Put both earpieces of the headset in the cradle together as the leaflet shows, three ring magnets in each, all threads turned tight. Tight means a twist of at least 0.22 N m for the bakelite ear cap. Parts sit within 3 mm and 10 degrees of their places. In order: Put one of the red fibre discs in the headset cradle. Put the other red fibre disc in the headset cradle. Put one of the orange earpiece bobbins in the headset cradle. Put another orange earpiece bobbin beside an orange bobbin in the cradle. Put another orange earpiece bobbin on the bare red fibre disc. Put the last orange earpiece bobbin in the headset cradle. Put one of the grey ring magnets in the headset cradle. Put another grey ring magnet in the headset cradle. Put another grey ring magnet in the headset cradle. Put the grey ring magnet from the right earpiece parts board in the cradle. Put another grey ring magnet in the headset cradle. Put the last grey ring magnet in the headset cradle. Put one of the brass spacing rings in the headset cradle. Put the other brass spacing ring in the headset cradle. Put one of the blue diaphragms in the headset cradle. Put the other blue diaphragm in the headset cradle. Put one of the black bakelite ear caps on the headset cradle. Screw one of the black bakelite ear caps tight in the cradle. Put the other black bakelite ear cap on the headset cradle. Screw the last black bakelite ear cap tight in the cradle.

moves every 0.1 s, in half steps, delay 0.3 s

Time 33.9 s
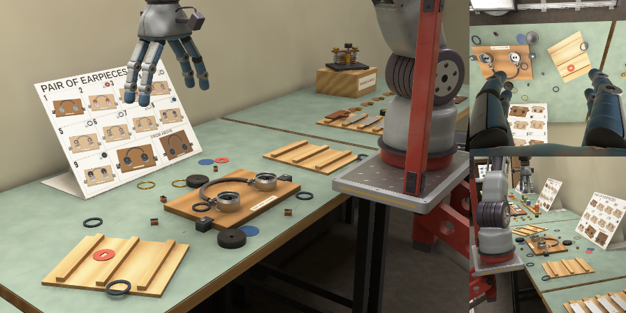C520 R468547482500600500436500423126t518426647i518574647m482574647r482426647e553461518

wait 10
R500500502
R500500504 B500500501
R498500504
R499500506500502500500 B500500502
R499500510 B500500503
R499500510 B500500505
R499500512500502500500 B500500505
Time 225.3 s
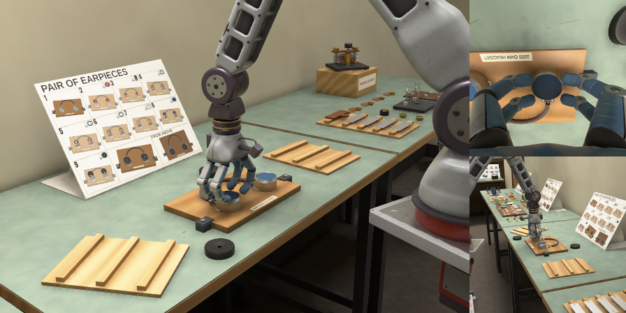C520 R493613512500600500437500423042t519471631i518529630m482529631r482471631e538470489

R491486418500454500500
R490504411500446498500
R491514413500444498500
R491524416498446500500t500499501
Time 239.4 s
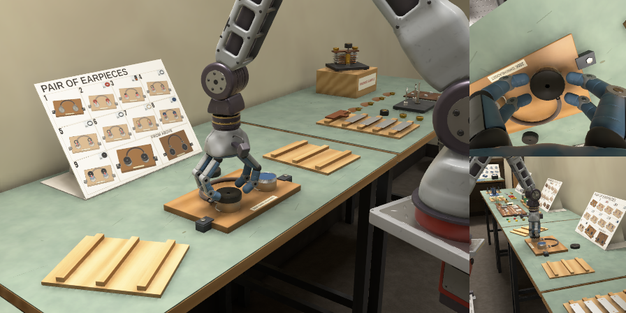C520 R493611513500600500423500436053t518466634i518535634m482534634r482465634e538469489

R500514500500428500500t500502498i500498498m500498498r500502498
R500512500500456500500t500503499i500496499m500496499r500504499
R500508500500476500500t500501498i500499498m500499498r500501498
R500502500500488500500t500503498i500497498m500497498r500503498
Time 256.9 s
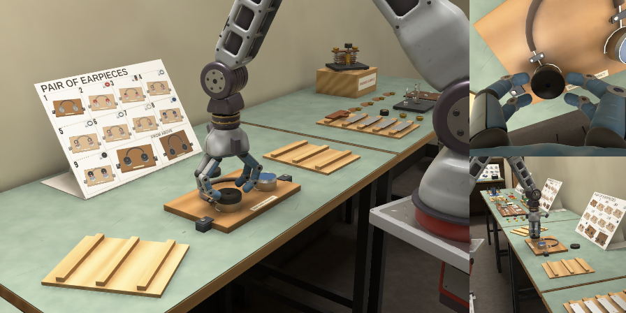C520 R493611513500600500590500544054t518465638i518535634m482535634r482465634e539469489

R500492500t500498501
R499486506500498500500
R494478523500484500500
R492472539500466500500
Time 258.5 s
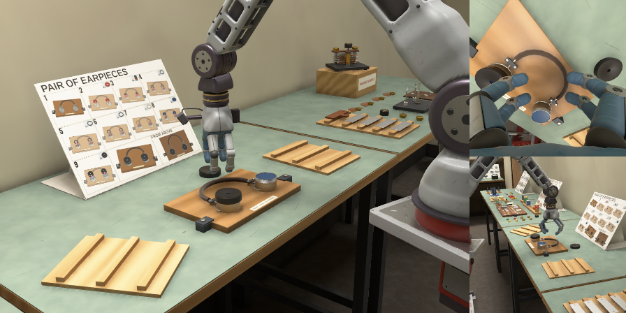C520 R486606543500600500465500594056t518464636i518536636m482536636r482464635e538476504

R491512547500410500500
R491514547500410500500
R489516549500410500500
R487516552500412500500
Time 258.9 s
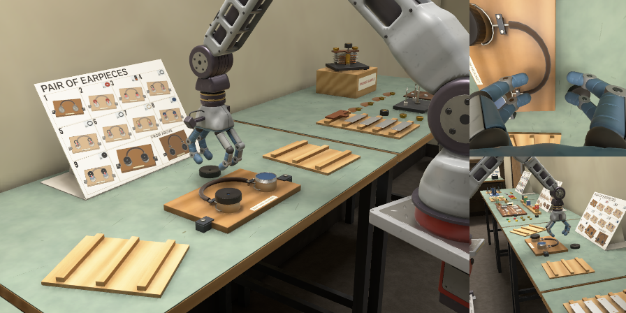C520 R484608551500600500418500557056t518464636i518536636m482536636r482464635e537480508

R490518553500416500500
R489522551500422500500
R489524547502434500500
R490524541502450500500
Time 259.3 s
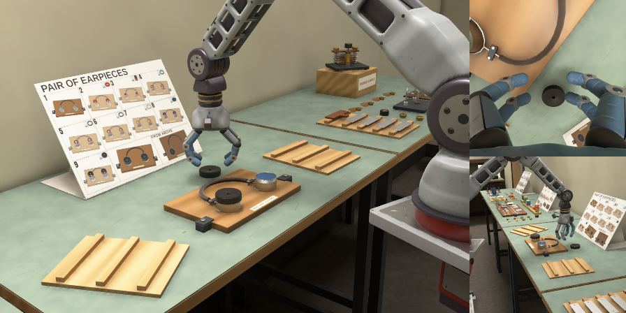C520 R482612562500600499400500494056t518464636i518536636m482536636r482464635e535487515

R493522531500470502500
R496520521500486502500
R497512510
R498506504
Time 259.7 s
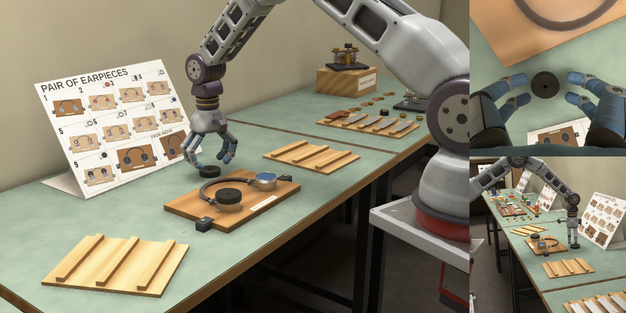C520 R480616572501600500415500447056t518464636i518536636m482536636r482464635e533495521

R500502502
hold
hold
hold
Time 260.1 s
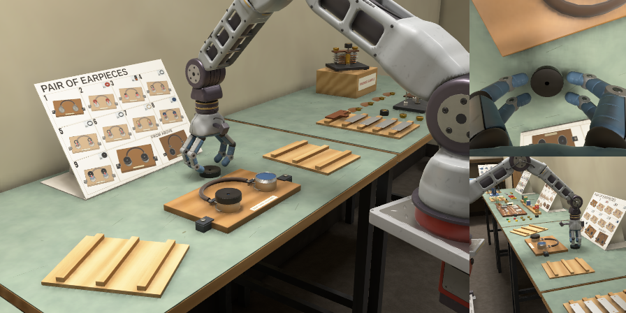C520 R479619575500600500418500442056t518464636i518536636m482536636r482464635e532498523

hold
R502502498
R502506498
R502514500
R502520500
R502518500
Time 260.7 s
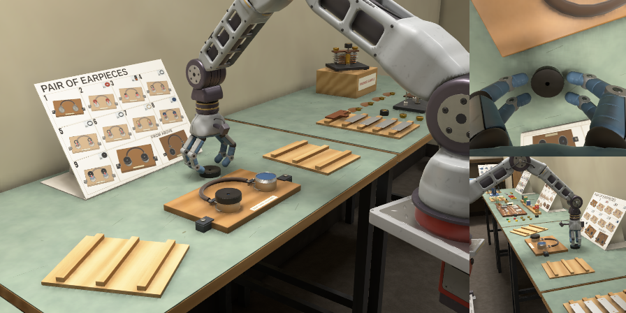C520 R480620575500600500418500442056t518464636i518536636m482536636r482464635e532498523

R500514500
R500510500
hold
hold
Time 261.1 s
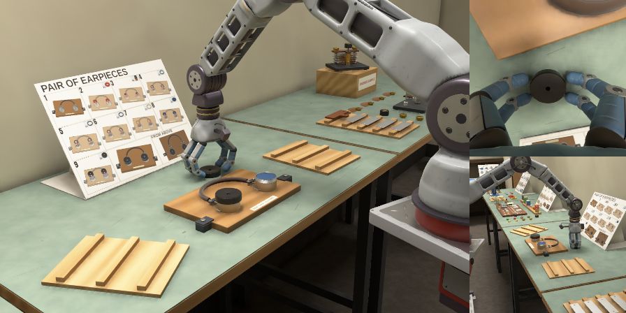C520 R480624575500600500418500442056t518464636i518536636m482536636r482464635e531500524

Rt500502498i500498498m500498498r500502498
Rt500505495i500495495m500495495r500505495
Rm500495495r500505495
Ri500496497m500496497r500505497
Ri500497499m500496499r500504499
Rt500501500m500501500r500501500
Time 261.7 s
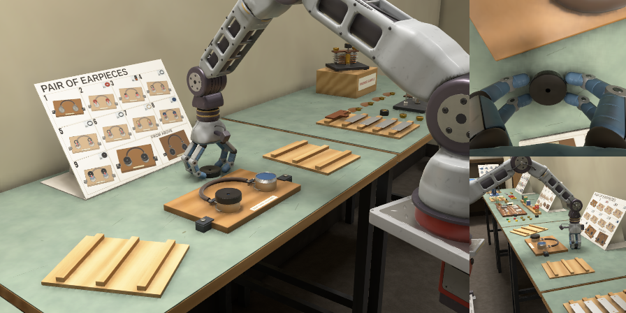C520 R480624575500600500418500442048t518468632i518532632m482532632r482468631e531501524

Rt500502500i500499500
Rt500499501i500498499m500498499r500501499
Rt500502501i500493498m500492498r500507498
Rt500505499i500488496m500487496r500512496
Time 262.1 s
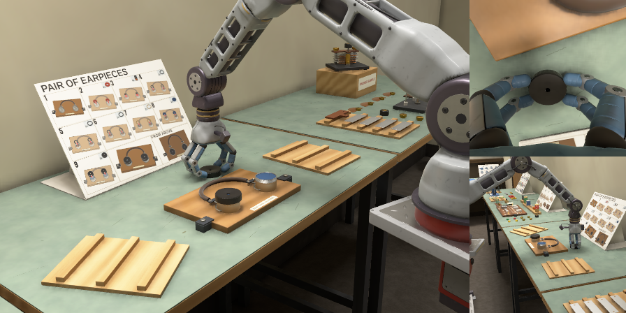C520 R480624575500600500418500442046t518469631i518530631m482531631r482469631e531501524

Rt500508498i500486495m500486496r500515495
Ri500487495
Rt500509497
hold
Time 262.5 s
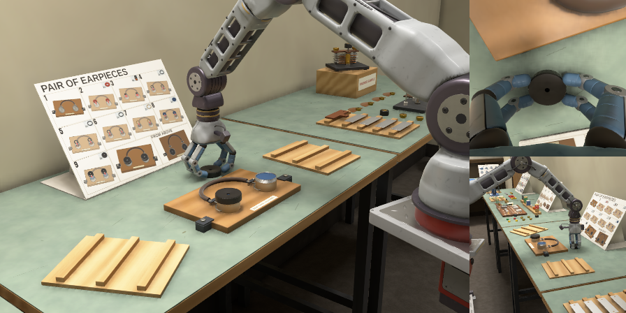C520 R480624575500600500418500442045t518469632i518529631m482529630r482469631e531501524

Rm500487495
hold
R500494498
R503484494500496500500
R514468480500486500500
R526456465500472500500
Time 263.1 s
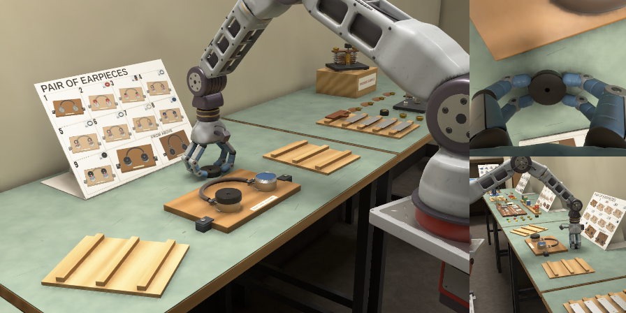C520 R480624575500600500418500442045t518469632i518529631m482529631r482470631e531500524

R535452452500452498500
R540456443500434498500
R544460439500424500500
R544466439500420500500
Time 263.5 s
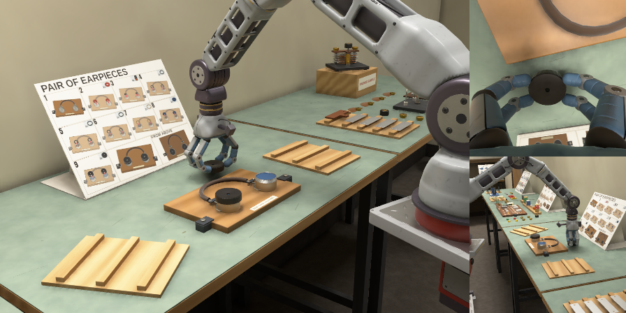C520 R484617570500600500428500430045t518469632i518529631m482529631r482470631e535490519

R542470441498418498500
R544472443498418498500
R546474441500422498500
R546478441500428498500
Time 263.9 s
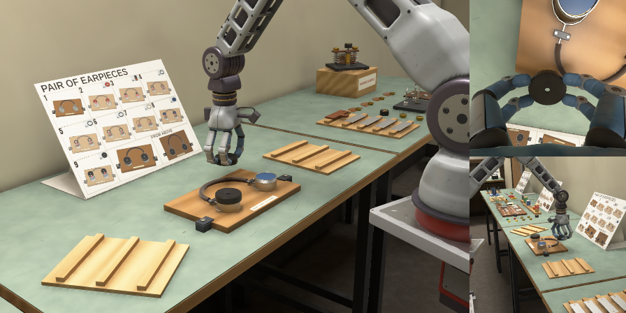C520 R493609557499600501477501403045t518469632i518529631m482529631r482470631e542477510

R544484445500440498500
R539490454500456500500
R530498465498474500500
R524504477498490500500
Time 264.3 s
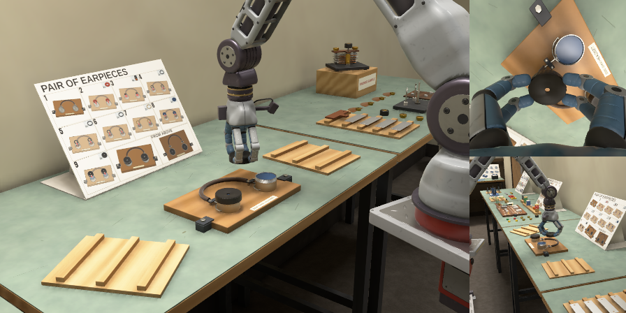C520 R503604544500600500533500406045t518469632i518529631m482529631r482470631e549468502

R513506489
R506504497500500498500
hold
hold
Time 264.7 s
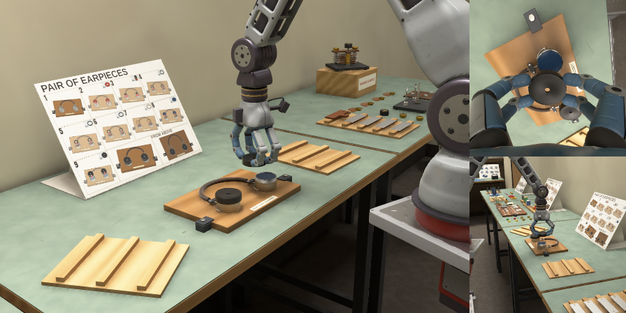C520 R509604537500600500548500412045t518469632i518529631m482529631r482470631e552465499

Rt500509496i500487496m500488496
hold
hold
R502502502
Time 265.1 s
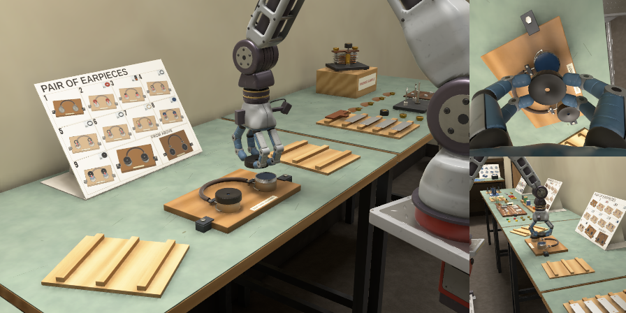C520 R510604537500600500548500412045t518469632i518529631m482529631r482470631e552466499

R506504503
R515510508
R524516514
R524524514
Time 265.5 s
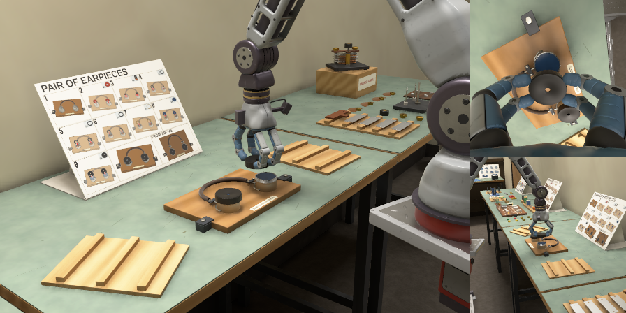C520 R510604538500600500548500412045t518469632i518529631m482530631r482470631e552466500

R517528508
R506524503
R502518502
R500510502
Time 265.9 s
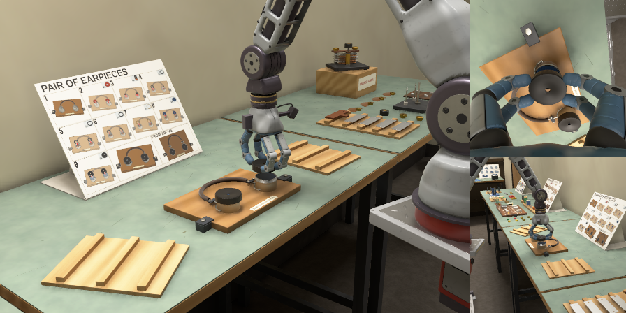C520 R514609540500600500548500412045t518469632i518529631m482530631r482470631e551468503

R500504500
R500504500
R500508500
R500510500
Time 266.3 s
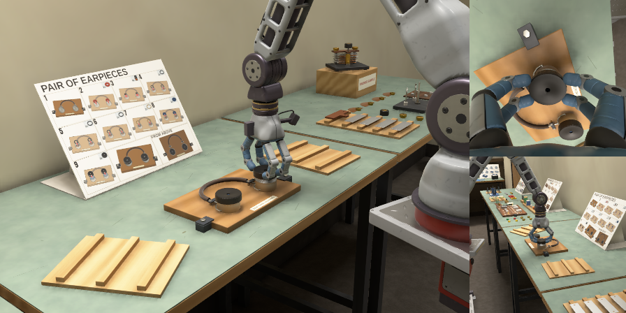C520 R515611540500600500548500412045t518469632i518529631m482530631r482470631e550469505

R500510500
R500510500
hold
hold
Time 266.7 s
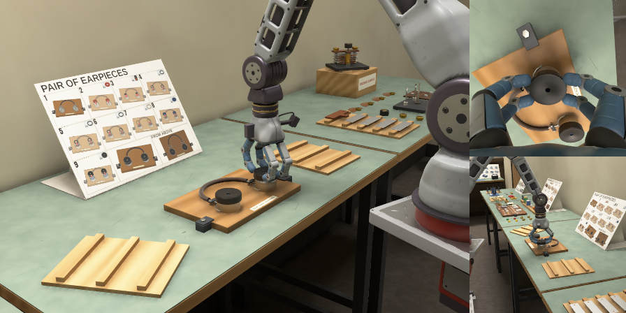C520 R515613540501600500548500412045t518469631i518530631m482530631r482470631e550470505

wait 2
R500502500500526502500
R500500500500556502500
R500500500500586500500
R500500500500608500500
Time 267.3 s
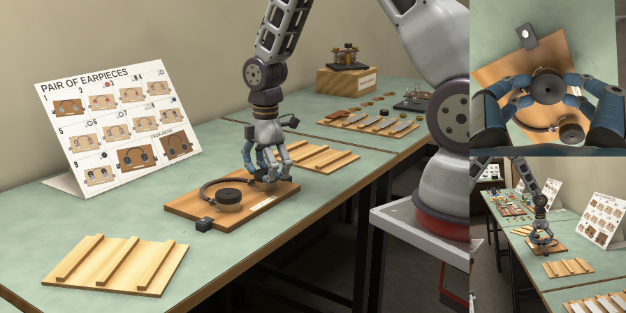C520 R515614540500600500546500411045t518469631i518530631m482530631r482470631e549470506

R500500500500616500500
R500500500500616500500
R500500500502618500500
R500500500502618500500
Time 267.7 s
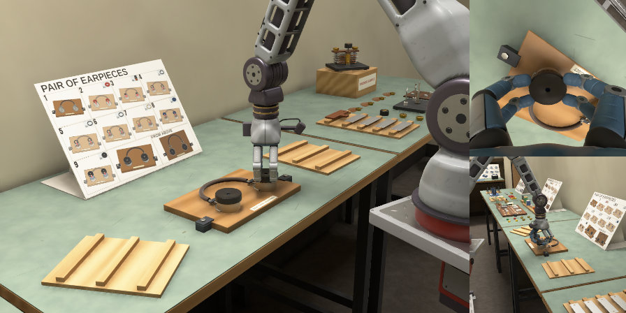C520 R515614540500600500470500405045t518469631i518530631m482530631r482470631e549470506

R500500500500616500500
R498500500500616500500
R498500500500618500500
R498500500502618500500
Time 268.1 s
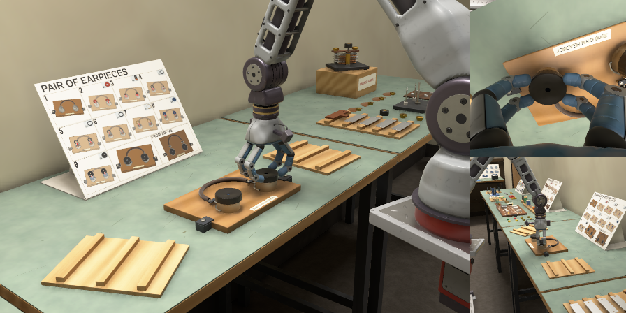C520 R515614540500600500407500462045t518469632i518530631m482530631r482470631e549470506

R498500500502618500500
R498500500500618500500
R498500500500618502500
R498502500500618500500
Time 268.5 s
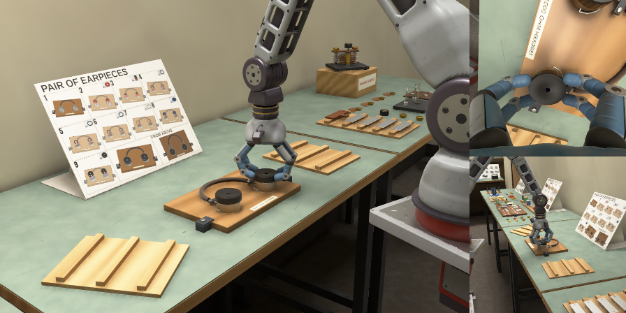C520 R515614540500600500407500537045t518469632i518530631m482530631r482470631e549470506

R498502500500616500500t501509495m500487495r500514495
R498500500502616500500
R498500500502618500500
R498500500500618500500t500508497i500488496m500488496r500512496
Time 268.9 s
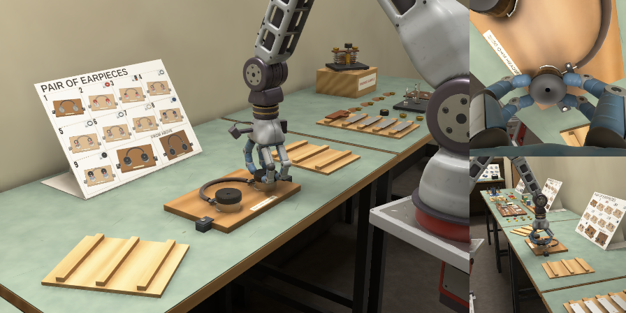C520 R515614540500600500480500598045t518469631i518530631m482530631r482470631e549470506

R498500502500618502500t499506498i500490497m500490497r500510497
R498500502500618502500t499505498i500491497m500491497r500509497
R498502500500618500500t499504499i500492498m500492498r500508498
R500502500500618500500i500493498m500493498r500507498
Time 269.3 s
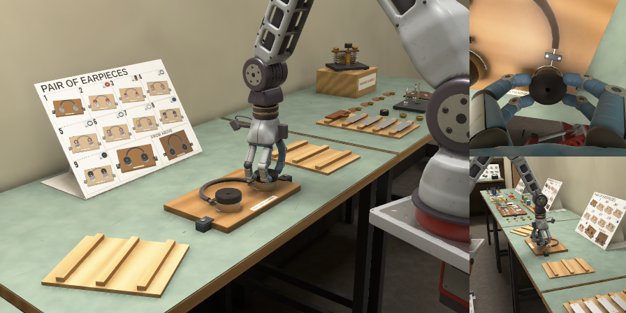C520 R515614540500600500554500584044t519470631i518530631m482530631r482470631e549470506

R500500500500616500500t500503499
R500502500500614500500i500494498m500494498r500506498
R500502500500596500500t500504498i500492497m500493497r500508497
R500502500500572500500t500505498m500492497r500509497
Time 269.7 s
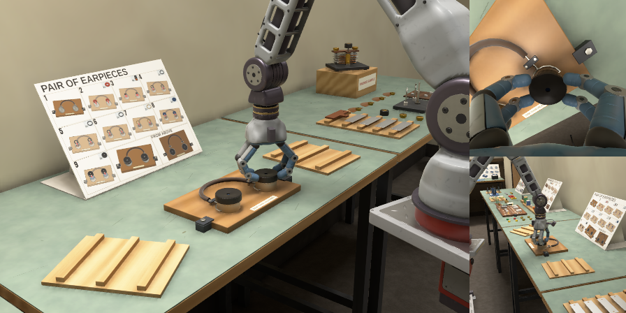C520 R515614540500600500599500512045t518469631i518530631m482530631r482470631e549470506

R500500500500540500500r500508497
Rt500504499i500493498m500493498
Rr500507498
hold
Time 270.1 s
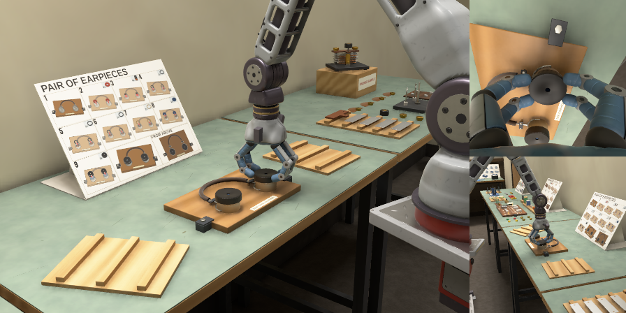C520 R515614540500600500586500449045t518469631i518530631m482530631r482470631e549470506

Rt500503499i500495498m500495498r500505498
R500500500500498500500t500501500i500498500m500498500r500502500
R500498500500496500500t500499500i500501500m500501500r500499500
R500492500500492500500
R500486502500484500500t500498500i500501500m500501500r500499500
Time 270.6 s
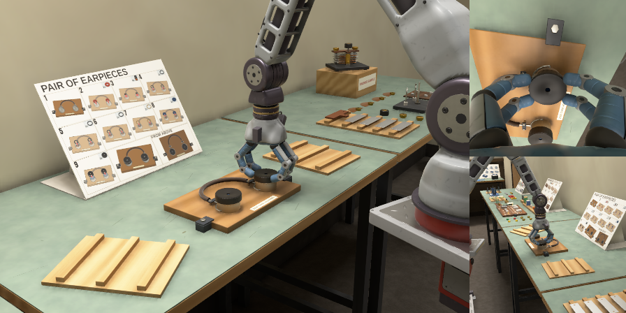C520 R515614540500600500586500449045t518469631i518530631m482530631r482470631e549470506

R500484502500464500500i500501500m500501500r500499500
R498488500500442500500t500497502i500504502m500503502r500497502
R498496498500416500500t500497503i500504503m500504503r500496503
R500500500500394500500t500498502
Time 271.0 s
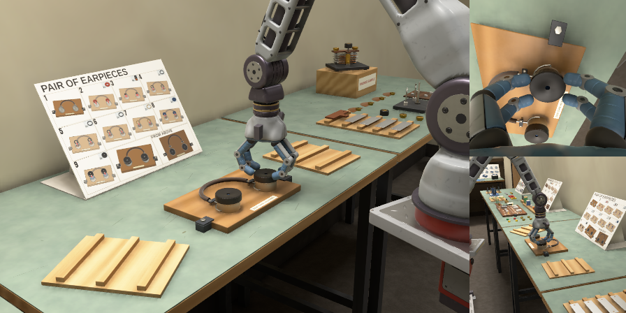C520 R515612541500600500593500462047t518468631i518531631m482531631r482469631e551469505

R502502500500384500500t500500501
R500500500500384500500
R500500500500384500500
R500500500500382500500
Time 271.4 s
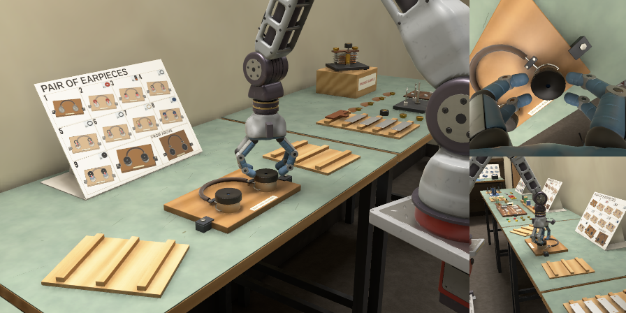C520 R515611540500600500594500534054t518465634i518535634m482535634r482465634e551469505

R500502500500382500500
R500502500500382500500
R500500500500382500500
R500500500500382500500
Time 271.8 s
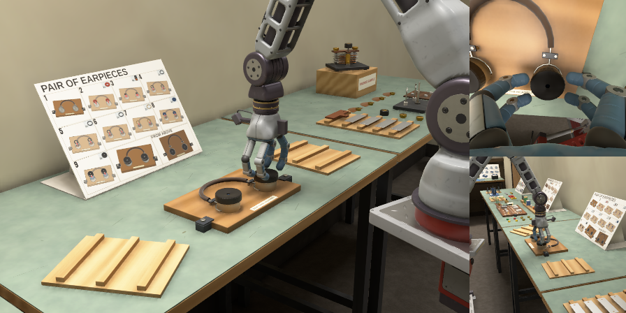C520 R515611540500600500534500594053t518466634i518535634m482535634r482465634e551469505

R500500500500382500500
R500500500500384500500
R500500500500384500500
R500500500500382500500
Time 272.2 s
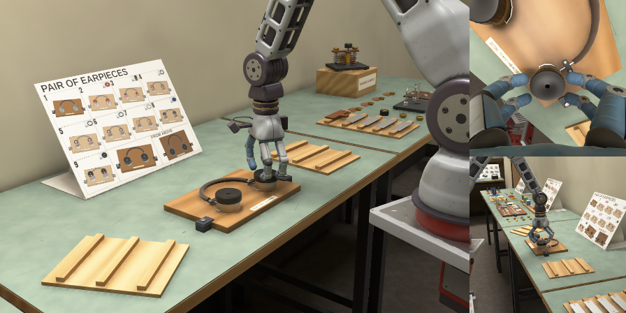C520 R515611540500600500459500591053t518466634i518535634m482535634r482465634e551469505

R500500500500382500500
R500500500500382500500
R500500500500382500500
R500500500500382500500
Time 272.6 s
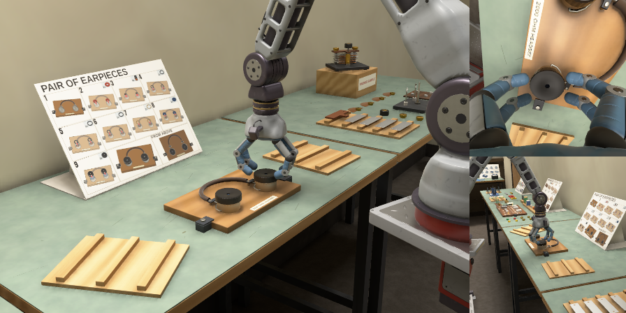C520 R515611540500600500404500526053t518466634i518535634m482535634r482465634e551469505

R500504500502384500500
R500508500502386500500
R500512500500404498500
R500514500500428498500t500502498i500498498m500498498r500502498
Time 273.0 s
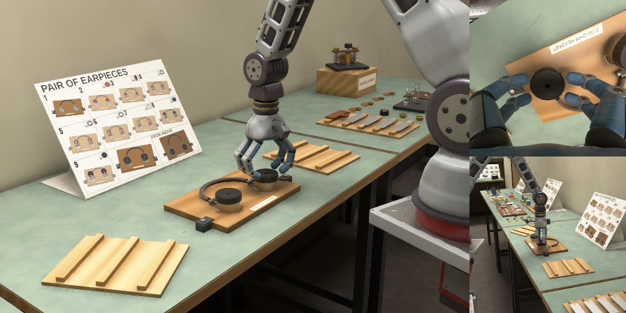C520 R515612540500600500425500434053t518466634i518535634m482535634r482465634e551469505

R500512500500456500500t500503498i500497499m500497499r500503499
R500508500500476500500t500505498i500493499m500493499r500507499
R500504500500488500500t500502499i500498498m500498498r500502498
R500500500500494500500t500499501i500502500m500502500r500503498
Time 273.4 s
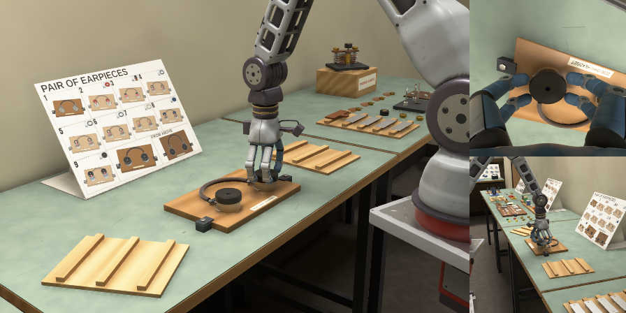C520 R515614540500600500469500405051t518467633i518534633m482534633r482466633e549470506

R500500500t500499501i500499499m500499499r500500499
R500500500500504500500t500504500i500493498m500493498r500506499
R500500500500526500500t500508498i500486496m500487496r500511497
R500500500500552500500m500487496r500512497
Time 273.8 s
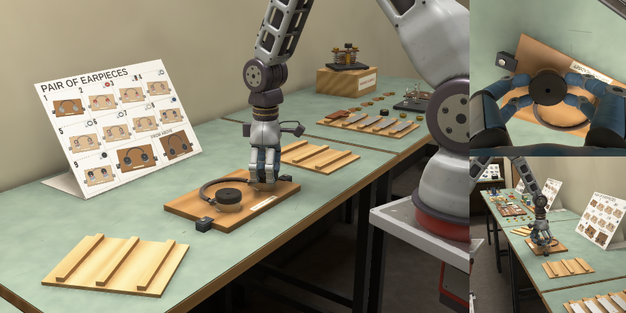C520 R515615540500600500477500403049t518468632i518533633m482532633r482469632e549471506

R500500500500580500500m500489497
R500500500500600500500
R500500500500608500500
R500500500500610500500
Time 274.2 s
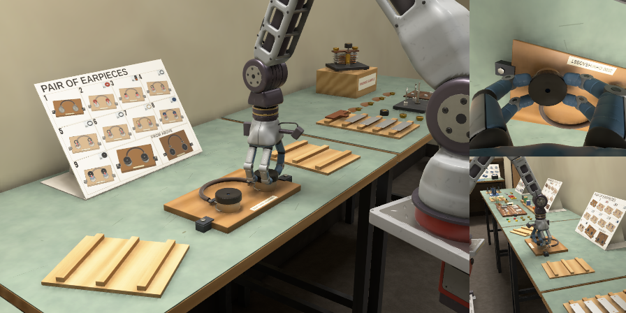C520 R515615540500600500444500417045t519469633i518530632m482530632r482470632e549471506

R500500500500612502500t500507498
R500500500500612502500
R500500500500612500500
R500500500500610500500
